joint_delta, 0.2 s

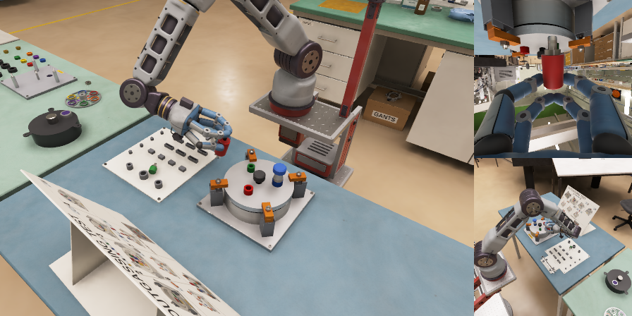R joints 18 41 101 52 96 121, 752 53 169, -27 92 -29, -96 -28 1, 26, tips 19 -20 146, 18 22 146, -18 6 146, -18 -4 145. Torso joints 421. Base. Camera 1277 474 665, -62 -45 -64, -60 80 2

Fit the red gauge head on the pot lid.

R475495568665476489485t500518493i500474490m500476486r500524486 B500500500
